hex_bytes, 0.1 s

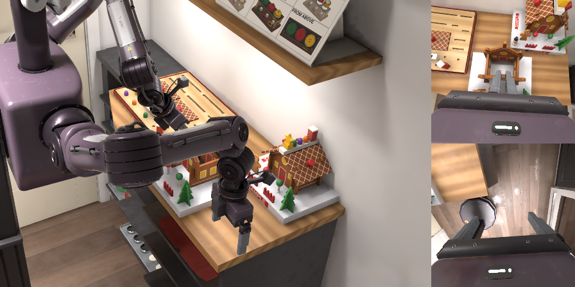R 89 977 976, 0 100 0, 48 0 -88, 110. L -27 978 1378, 48 82 31, 54 0 -84, 9. Base. Camera 1169, 3 59 80, 100 -6 0

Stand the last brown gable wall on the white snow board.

8008008008008008000007C5805866800800800FFF800800800
